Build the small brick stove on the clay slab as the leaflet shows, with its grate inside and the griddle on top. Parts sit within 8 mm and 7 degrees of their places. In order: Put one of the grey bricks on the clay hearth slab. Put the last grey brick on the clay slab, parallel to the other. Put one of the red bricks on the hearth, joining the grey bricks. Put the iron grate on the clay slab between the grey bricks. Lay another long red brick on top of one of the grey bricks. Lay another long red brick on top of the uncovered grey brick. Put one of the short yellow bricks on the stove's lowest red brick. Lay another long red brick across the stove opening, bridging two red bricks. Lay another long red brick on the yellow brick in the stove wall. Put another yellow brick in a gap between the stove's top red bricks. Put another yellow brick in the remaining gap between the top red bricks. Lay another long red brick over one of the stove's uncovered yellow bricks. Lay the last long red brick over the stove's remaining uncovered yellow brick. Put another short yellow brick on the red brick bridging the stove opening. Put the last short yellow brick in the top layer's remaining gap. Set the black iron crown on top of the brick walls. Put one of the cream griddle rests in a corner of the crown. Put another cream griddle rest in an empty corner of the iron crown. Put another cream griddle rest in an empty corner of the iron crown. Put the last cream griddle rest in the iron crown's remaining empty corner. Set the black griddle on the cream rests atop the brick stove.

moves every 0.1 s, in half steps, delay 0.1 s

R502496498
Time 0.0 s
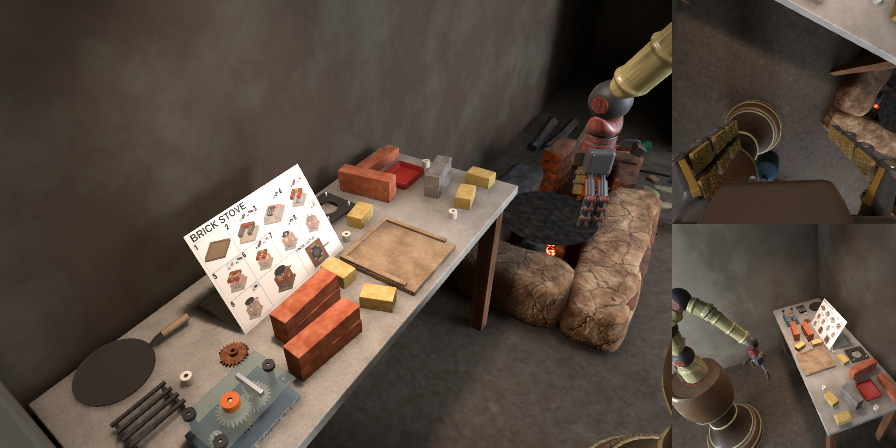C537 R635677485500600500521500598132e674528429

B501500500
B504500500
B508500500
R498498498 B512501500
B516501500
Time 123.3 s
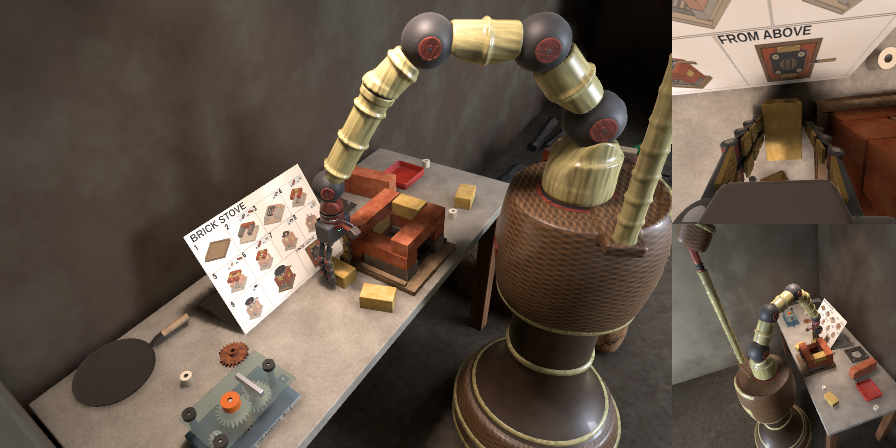C537 R483728503500600500566500575068e544573500

hold
hold
hold
hold
hold
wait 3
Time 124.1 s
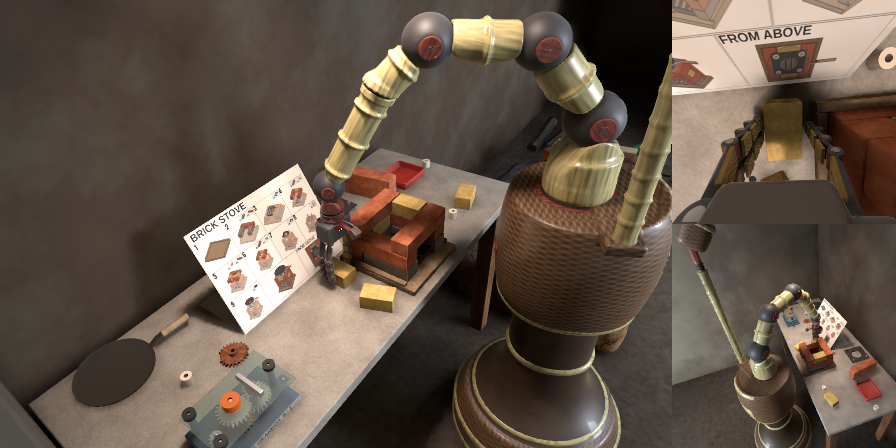C537 R483728503499600500566500575062e544573500

hold
hold
hold
hold
R504494502
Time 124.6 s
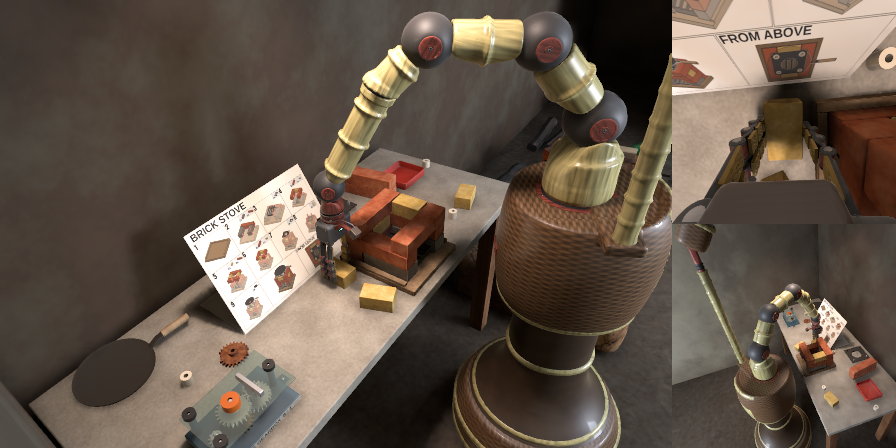C537 R483728503499600500566500575054e544573500

R504474502
R502448502
R498416500
R500398500
R502386500
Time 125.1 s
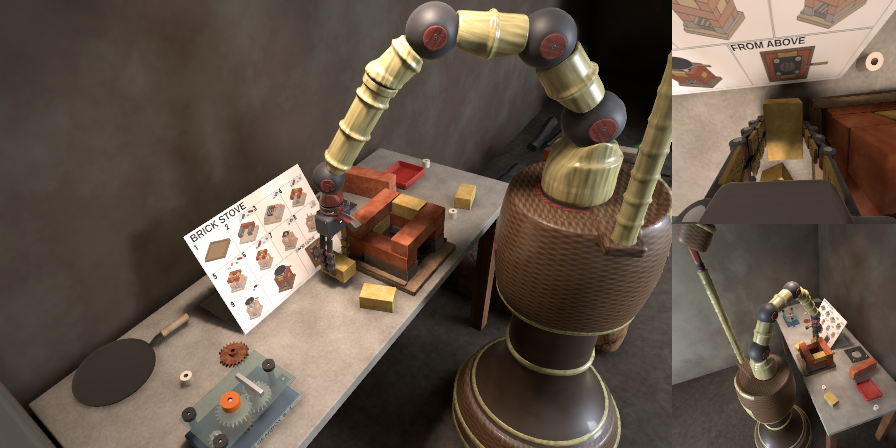C537 R483720503499600500566500575054e548567499

R502384502
R512386505
R527390507500498498500
R553402512500496498500
R575422516
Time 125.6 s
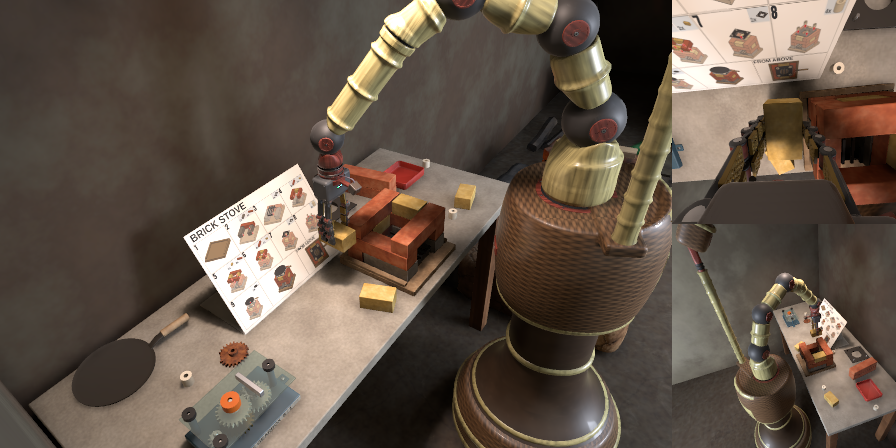C537 R487689504499600500565500576054e565544499

R590450519498496500500
R595474518498494500500
R589496517500494498500
R575512516
R553526512500498498500
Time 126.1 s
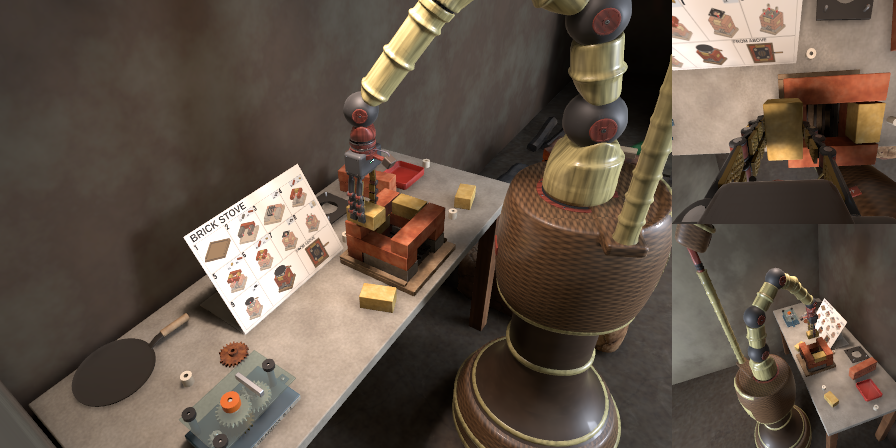C537 R507681508499600500562501578054e579535500

R533532507
R518520504
hold
hold
hold
